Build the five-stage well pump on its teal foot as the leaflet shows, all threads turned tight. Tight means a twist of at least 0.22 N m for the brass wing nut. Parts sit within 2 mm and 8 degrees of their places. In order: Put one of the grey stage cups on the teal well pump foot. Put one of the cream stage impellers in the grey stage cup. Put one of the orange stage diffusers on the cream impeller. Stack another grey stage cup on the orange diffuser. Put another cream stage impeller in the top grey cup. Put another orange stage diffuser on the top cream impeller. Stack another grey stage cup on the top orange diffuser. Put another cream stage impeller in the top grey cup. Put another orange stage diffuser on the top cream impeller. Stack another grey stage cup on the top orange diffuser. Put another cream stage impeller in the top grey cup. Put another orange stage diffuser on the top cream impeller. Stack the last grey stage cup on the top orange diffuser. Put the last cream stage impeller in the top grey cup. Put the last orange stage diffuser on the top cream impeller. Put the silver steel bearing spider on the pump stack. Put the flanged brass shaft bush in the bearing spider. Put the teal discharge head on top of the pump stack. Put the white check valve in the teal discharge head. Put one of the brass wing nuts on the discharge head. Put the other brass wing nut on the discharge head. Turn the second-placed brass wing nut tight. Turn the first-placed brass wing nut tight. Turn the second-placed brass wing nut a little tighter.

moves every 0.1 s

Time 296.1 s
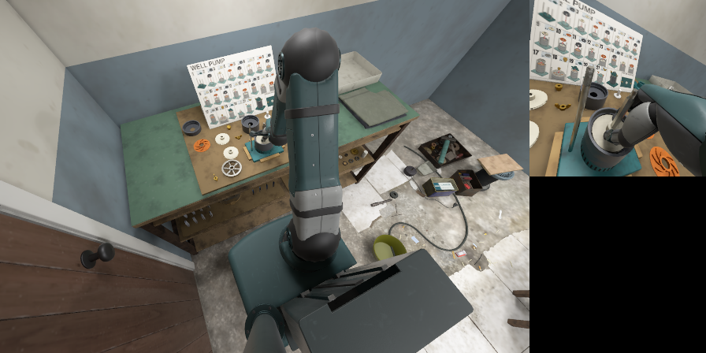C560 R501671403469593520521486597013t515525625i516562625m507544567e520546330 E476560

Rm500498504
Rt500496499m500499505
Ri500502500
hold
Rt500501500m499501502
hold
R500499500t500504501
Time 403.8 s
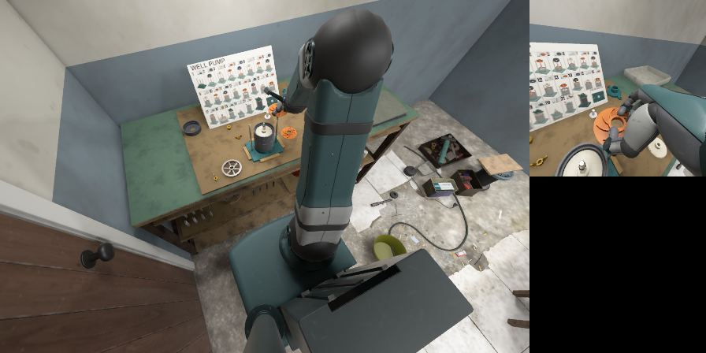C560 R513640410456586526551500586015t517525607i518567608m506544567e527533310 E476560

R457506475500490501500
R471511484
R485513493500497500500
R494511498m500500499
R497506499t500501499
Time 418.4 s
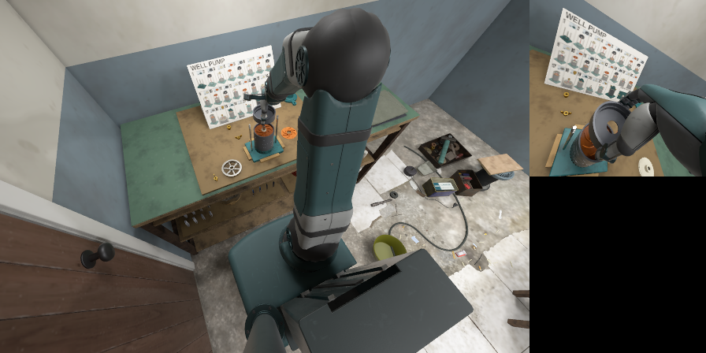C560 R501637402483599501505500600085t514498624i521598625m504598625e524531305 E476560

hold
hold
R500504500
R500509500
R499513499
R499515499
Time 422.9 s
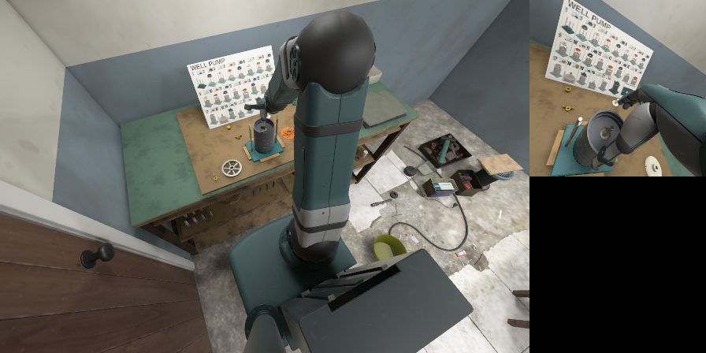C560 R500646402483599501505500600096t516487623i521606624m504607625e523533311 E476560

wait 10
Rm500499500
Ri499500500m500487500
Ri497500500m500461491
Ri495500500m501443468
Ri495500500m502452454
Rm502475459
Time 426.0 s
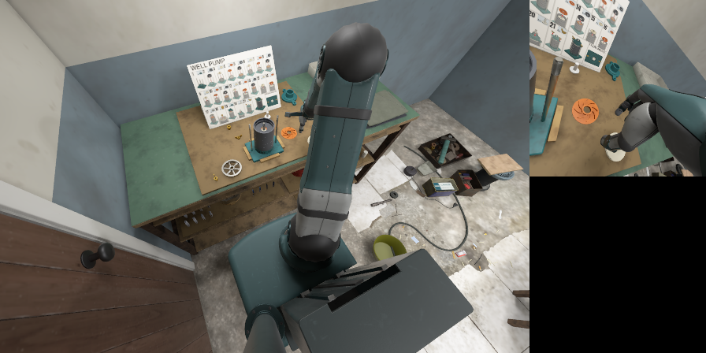C560 R546665412497600501519500598032t516515625i515579626m506543573e537544328 E476560

R545536505499505497500
R542533504499505498500
R531524503500504498500
R520515501
R511508500500501499500
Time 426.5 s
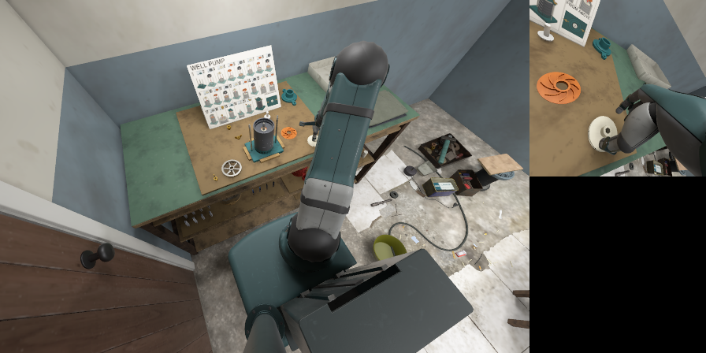C560 R563679414500600500526500597037t516511625i515583626m506543574e546554337 E476560

R506504500
hold
R502500500
R501500500
hold
hold
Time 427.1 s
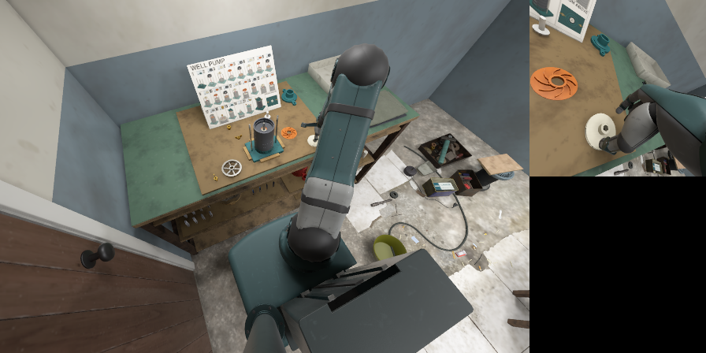C560 R565681414501600500526500596037t516511625i515583626m506543574e547555338 E476560

hold
R500505500t500511500i500489500
R501511500500501501500t500509499i500491499m500500499
R501515500t500504500i500497500m500501500
R500515500t500503500i500496500m500501500
R500512500t499502500m500500501
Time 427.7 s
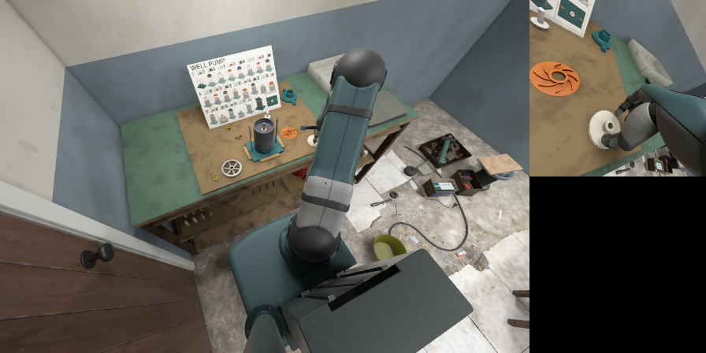C560 R565686414500600499527501596026t516519624i515576625m506544574e548559340 E476560

R500509500501500500500
Rt500513498i501487498m500500499
R500501499t500501500i500499500m500500499
hold
R500500500t500495501m500500501
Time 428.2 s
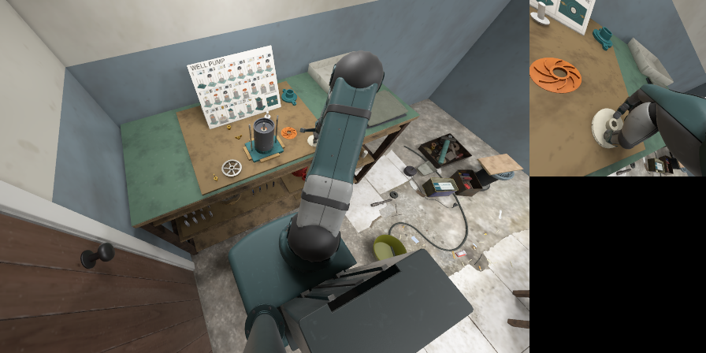C560 R565688414500600500528500596017t515524624i516569625m506544574e548560342 E476560

Rt500503500i499496500
Ri499495500
Rt500506500i500495500
Rt500505500i500495500
Ri501494500
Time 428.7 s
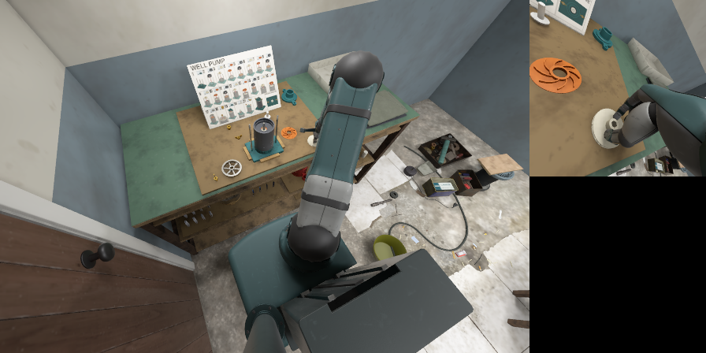C560 R565688414500600500528500596012t515527624i515566626m506544574e548560342 E476560

Rt500504500
Rt500504500i501494500
Rt500501499i500497499
Rt500505499i500494498m500500498
Rt500506498i500493497m500500497
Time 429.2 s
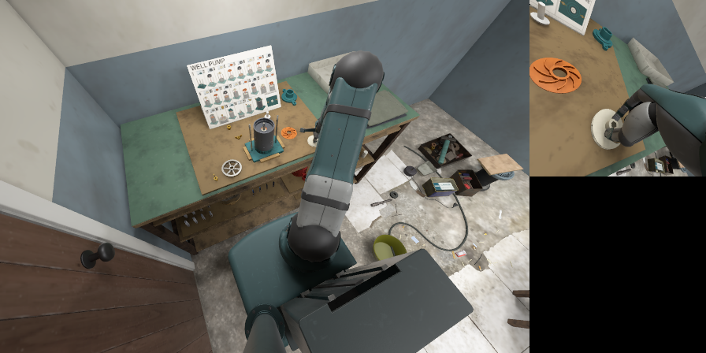C560 R565688414500600500528500596008t515529624i516561626m506544574e548560342 E476560

Rt501508498i501493498
Rm500500497
Rm500500497
Rm500500497
hold
R500500500500501500500m500500497
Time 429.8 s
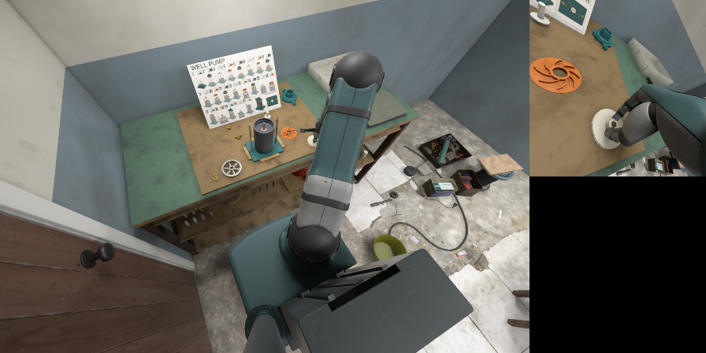C560 R565688414500600500528500596007t516530624i516561625m506544569e548560342 E476560

R500500500501503502500
R501500499502505503500
R501500499504509505500m500500497
R501500498505512508500
R502500498506515510500
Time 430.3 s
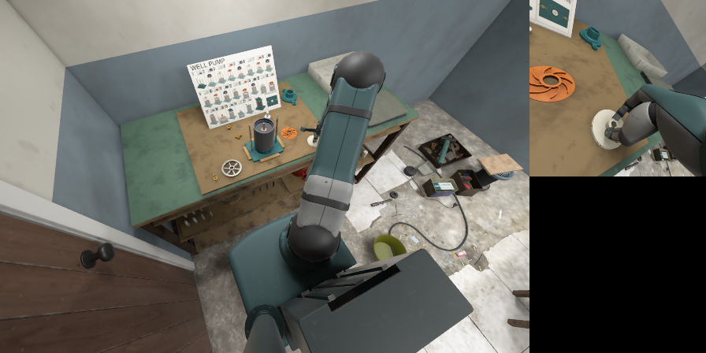C560 R565688414491599507542498591007t516531624i516561625m506544565e549560342 E476560

R502500498507515510500
R502501498507515510500
R501501498507515510500
R501501499507515511500
R501501498507515511500
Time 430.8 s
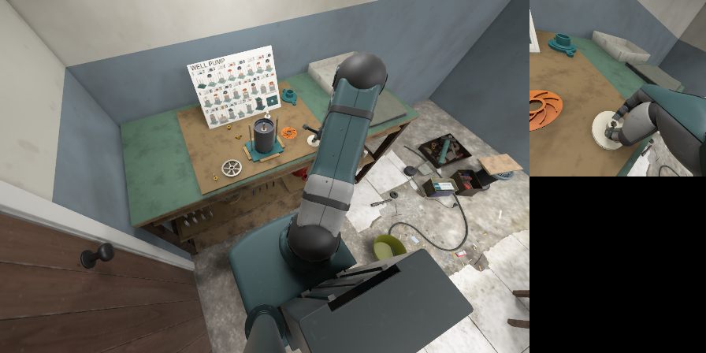C560 R566688414477594523565497576007t515531624i516561625m506544565e550561342 E476560

R502501498507514510500
R502501498507512509500
R501501498505509507500
hold
R500500500499499500500
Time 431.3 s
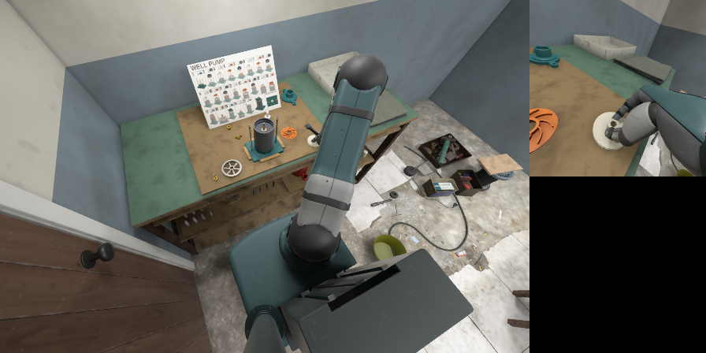C560 R566688413470589535576500565007t515531624i516561625m506544565e551562342 E476560

R500499501497495497500
R499499502494492494500
R499499502492489493500
R499499502493490493500
R500499501496493495500
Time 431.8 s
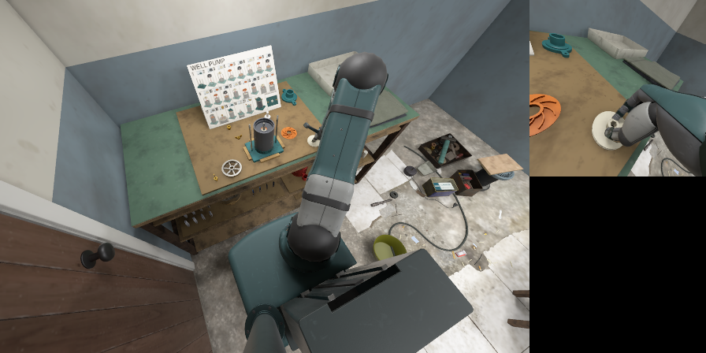C560 R566688414476595521566500575007t516531624i516561625m506544565e550561341 E476560

hold
hold
R499500500499500500500
hold
R500500500500500500500
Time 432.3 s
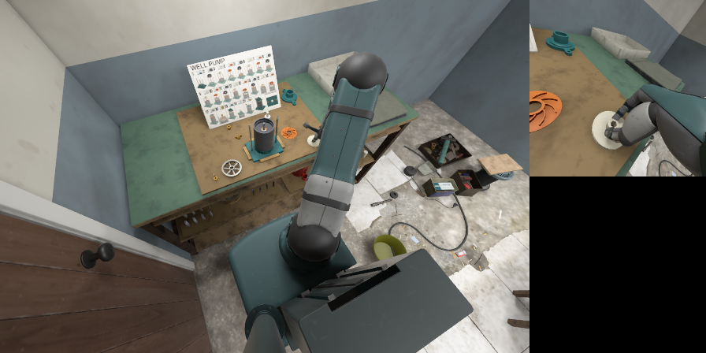C560 R566688414476595520564500577007t516531624i516561625m506544565e550560341 E476560

hold
hold
R500492500
R498483500
R491470499500498500500
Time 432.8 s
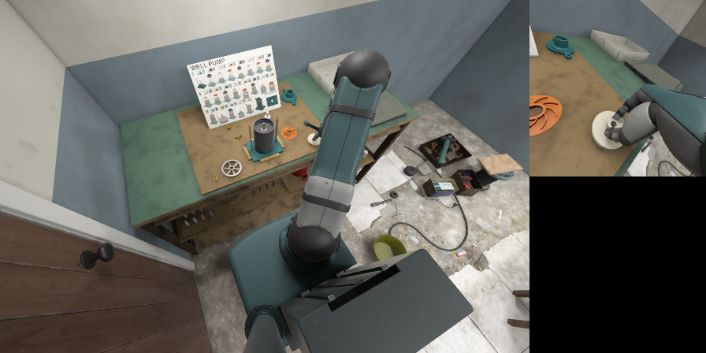C560 R565684414476595520564500577007t516531624i516561625m506544565e550558340 E476560

R482461497500497500500
R474455496500495500500t500506498
R470454495500494500500
R468455495500494500500
R467456495499494500500
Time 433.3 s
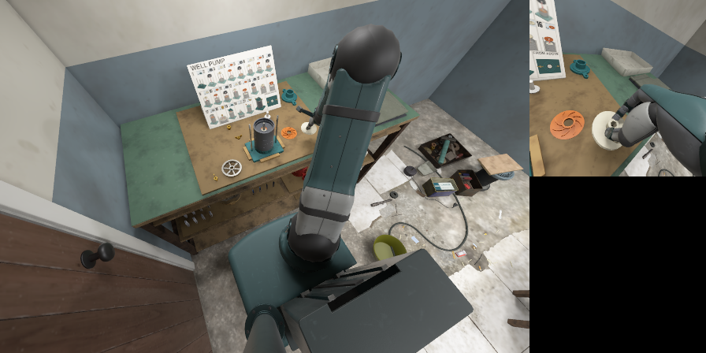C560 R554663411475595518558499582007t515530624i516561625m506544565e541543326 E476560

R467456495499494500500
R466455495500493500500
R463458494500493500500
R459463494500492500500
R454471493499491500500
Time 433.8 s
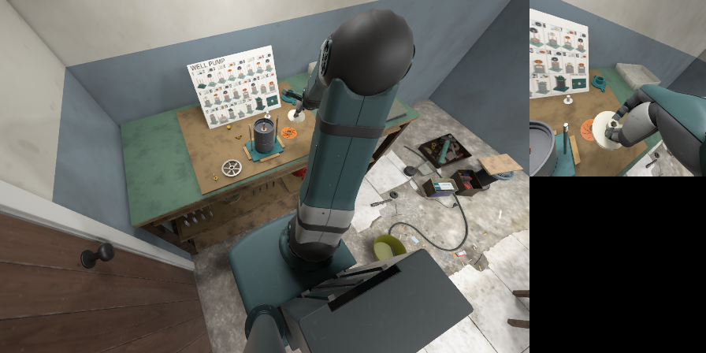C560 R534640408473595515546499589007t515530624i516560625m506544565e533532309 E476560

R449478492499489500500
R446487492500489500500
R445494492500488501500
R446502492500489501500
R451507492500490501500
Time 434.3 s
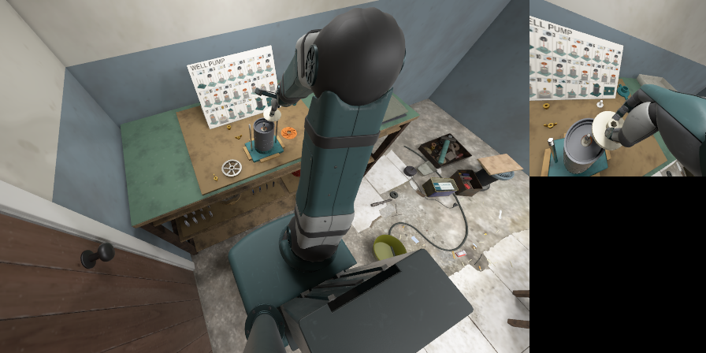C560 R508636403471595509527500596007t515530624i516560625m506544565e527530303 E476560

R468511495500493500500
R484512498
R494511499
R497507499500500501500
hold
